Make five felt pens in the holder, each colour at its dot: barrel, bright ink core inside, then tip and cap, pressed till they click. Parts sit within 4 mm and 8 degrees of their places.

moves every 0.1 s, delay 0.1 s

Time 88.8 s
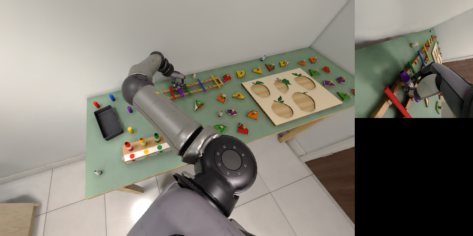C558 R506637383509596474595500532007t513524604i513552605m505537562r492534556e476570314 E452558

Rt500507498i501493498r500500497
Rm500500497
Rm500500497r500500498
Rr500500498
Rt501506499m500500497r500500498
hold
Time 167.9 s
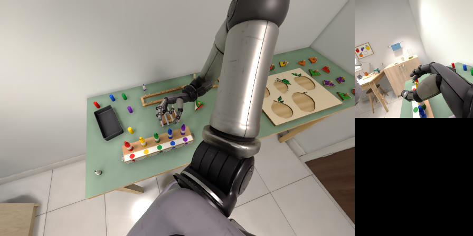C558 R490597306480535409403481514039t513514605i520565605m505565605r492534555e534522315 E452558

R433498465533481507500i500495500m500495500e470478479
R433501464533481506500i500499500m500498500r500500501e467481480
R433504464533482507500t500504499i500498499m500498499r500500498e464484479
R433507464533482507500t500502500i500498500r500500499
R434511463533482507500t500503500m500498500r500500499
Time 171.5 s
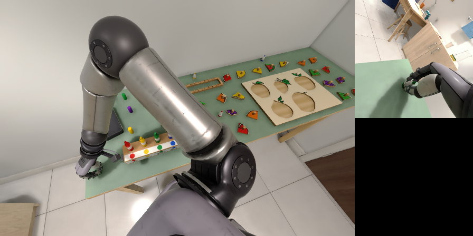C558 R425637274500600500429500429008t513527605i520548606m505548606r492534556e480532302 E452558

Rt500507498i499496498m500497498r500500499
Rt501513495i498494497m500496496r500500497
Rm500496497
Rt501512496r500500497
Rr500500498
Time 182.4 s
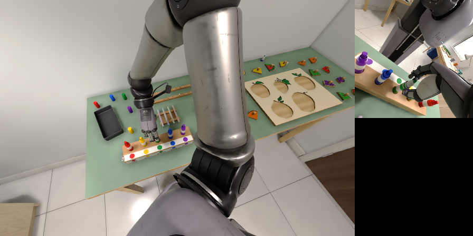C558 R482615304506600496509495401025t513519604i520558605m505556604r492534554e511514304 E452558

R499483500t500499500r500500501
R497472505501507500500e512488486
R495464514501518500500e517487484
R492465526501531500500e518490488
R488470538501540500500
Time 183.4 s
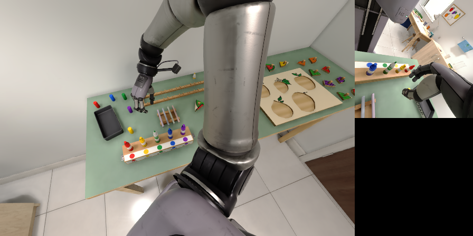C558 R475598328504600495434498425029t513519604i520560605m505560605r492534555e519511301 E452558

R482501556502548500500
R482504556502548499500
R482506557503548499500
R482509557503548499500
R482511556503548500500e479511508
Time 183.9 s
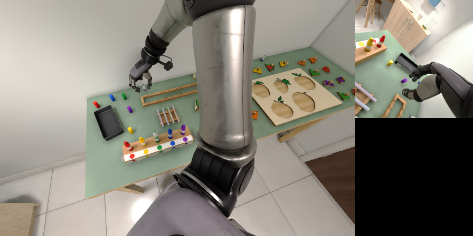C558 R467600351502600496402501482029t513519604i520560605m505560605r492534555e514514305 E452558

R482515556503548500500
R482518555503549499500
R482523553503549499500
R483529551503548499500
R485537546503547500500
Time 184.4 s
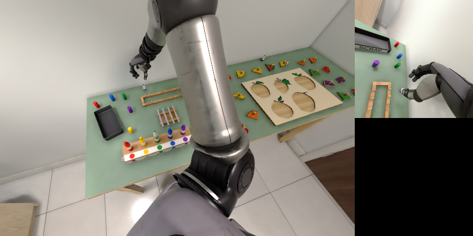C558 R461608374500600498412501548029t513519604i520560605m505560605r492534555e502521309 E452558

R487546540503544500500
R490548530502535500500
R493543518502522499500
R496530508e487522508
R499516501501504500500
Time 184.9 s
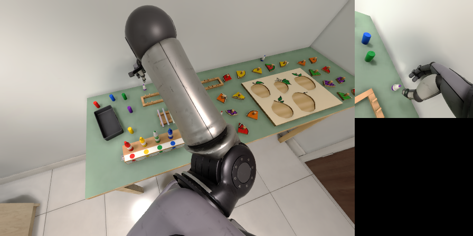C558 R457625386500600500442500581029t513519604i520560605m505560605r492534555e490534313 E452558

R500506499
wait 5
R500499498
hold
hold
hold
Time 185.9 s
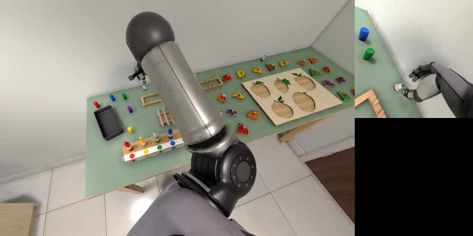C558 R457626386500600500443500582029t513519604i520560605m505560605r492534555e490535314 E452558

R500507499
R500516499t500503500i500497500m500497500
R500522499t500505500i499498500m500499500
R500523499500499500500t500503500i500497500m500498500
R499520499t500504499i500498500m500498500
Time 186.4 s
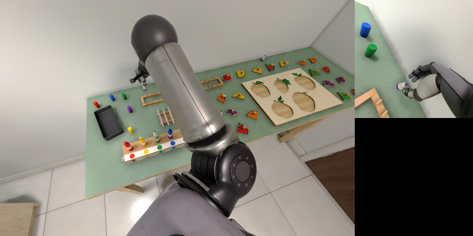C558 R457632386500600500442500582023t513522604i520558605m505558605r492534555e492538317 E452558

R500517498t500509498i499495499m500495499r500500498
R500510499500500500500t500499500i500499500m500499500r500500501
Rr500500501
Ri500502501
Rt500502500i500497500m500497500
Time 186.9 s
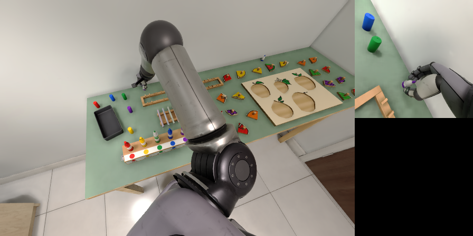C558 R457637386500600500442500581020t513523604i520556605m505556605r492534556e494541320 E452558

Rt500504500i500495500m500496500
Ri500495500m500496500
Rt500503500i500495500m500496500
Rt500503500i500495500m500496500
Rt499503500i500494500m500496500
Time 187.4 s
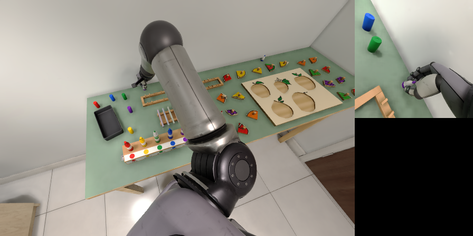C558 R457637386500600500442500581010t513527604i520550606m505550605r492534556e494541320 E452558

Rt500498500i500499499m500496500
Ri500500499m500495500
Rt501505499i499497499m500499499
Rt501512497i499493499m500499499r500500498
Ri499494499
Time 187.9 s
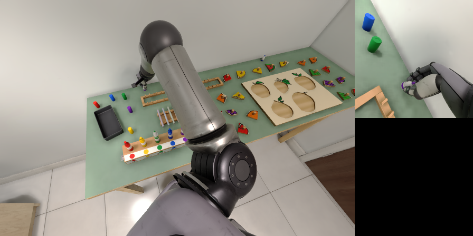C558 R457637386500600500442500581008t513527604i520547606m505548605r492534555e494541320 E452558

Rt500511497i499493498m500497498r500500497
Rt501511497m500496498
Ri498493497r500500498
Rt503511497m499495498r500500498
Rr500500498
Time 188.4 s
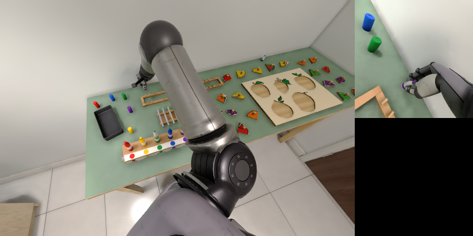C558 R457637386500600500442500581006t511528604i520546605m505548605r492534552e494541320 E452558

Rr500500498
R500494499t503512496i498493497r500500498
R500484499i498492497r500501498
R500470497r500501498
R501456494
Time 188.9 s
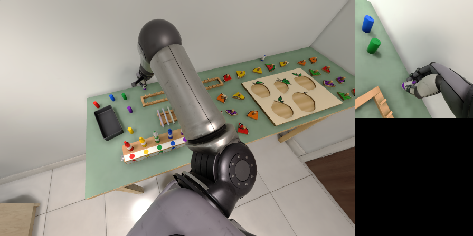C558 R457633386500600500442500581006t512529604i520547605m505547605r492535548e493539318 E452558

R503447487t503513496i498491497r500501499e488466468
R507446478r500501499
R510455471
R511470468t503514495i498490496m500494497r500501499
R510484474
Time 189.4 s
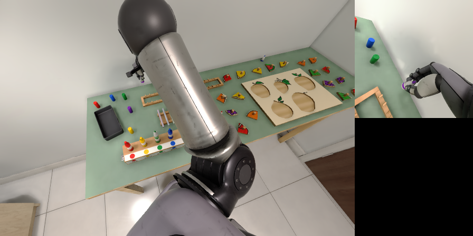C558 R459615378500600500442500582005t512529604i520547606m505547605r492536547e493524306 E452558

R505493483
hold
hold
hold
hold
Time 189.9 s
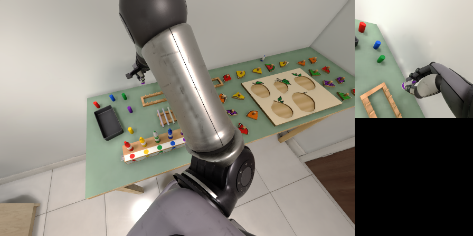C558 R461613374500600500442500581005t512529604i521546606m505547605r492537547e495521303 E452558

hold
B493499500
B481496500
B466493500
B454490500
B444488500
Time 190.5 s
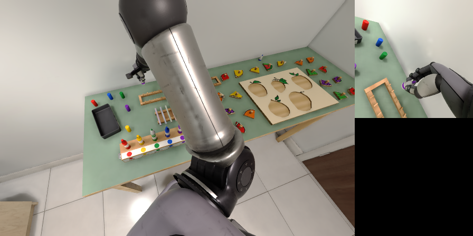C558 R461614374501600500442501581005t512529604i521546606m505547605r492537547e499520301 E452558

B438487501
R500500499 B436487501
Rt504514495i497489495 B437487500
B442488500
B450490500
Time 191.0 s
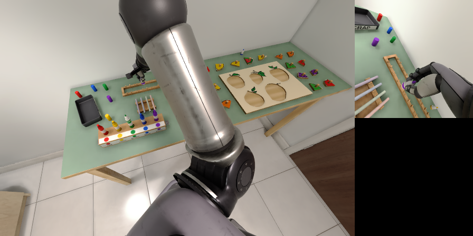C558 R461613374500600500442500581005t512529604i521546605m505547605r492537547e497521302 E452558

B461492500
B474495500
Ri497490496m500495498 B488498500
hold
R497501501
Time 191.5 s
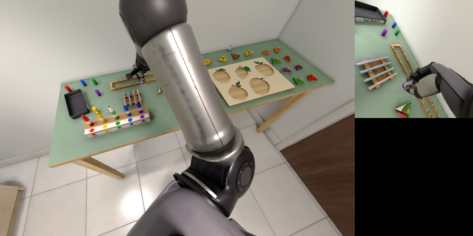C558 R460613374500600500442500581005t512529604i520546605m505547605r492537547e494521304 E452558

hold
hold
hold
hold
hold
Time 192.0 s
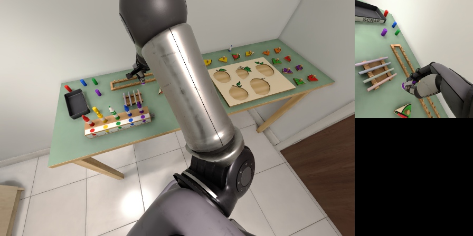C558 R461614374500600500442500581005t512529604i520547606m505547605r492537547e495521304 E452558

R500489499
R500478497500499500500
R500466489501495500500
R500461477501490501500
R500467464501484501500
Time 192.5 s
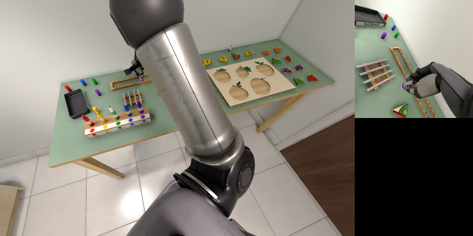C558 R461605372500600500438500579005t512529604i520547606m505547605r492537547e495517298 E452558

R500477454501480502500
R500490447501478502500e543477488
R500498445501477502500
R500506446501477501500
R499512449501478501500
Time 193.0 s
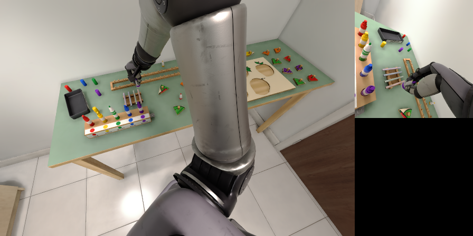C558 R461601352497600502418497558005t512529604i520547606m505547605r492537547e511508293 E452558

R499518460501482501500t503514495i497488495m500496498
R499520472501487501500
R499515485500492501500
hold
hold
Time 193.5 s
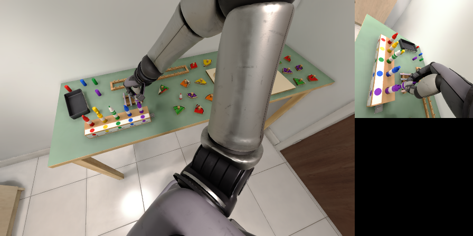C558 R460607341495600502409495542005t512529604i519547606m505547605r492537547e526511302 E452558

hold
hold
hold
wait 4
R500501500
R500503499501500499500
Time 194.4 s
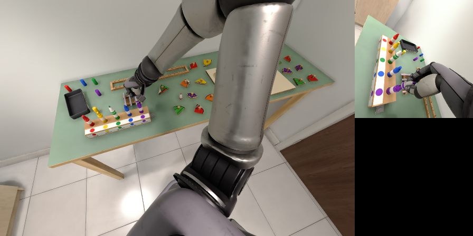C558 R460607341495600502409495542005t512529604i519547606m505547605r492537547e526511302 E452558

R500505499501500498500
R500506499
R499506499501500499500
R499506499
R499506499
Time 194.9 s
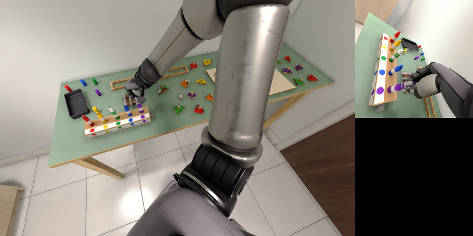C558 R460610341497600503409496542005t512529604i519547606m505547605r492537547e528513305 E452558

R500506499
R500506499
R500506499
R500505499t502513496m500497499
hold
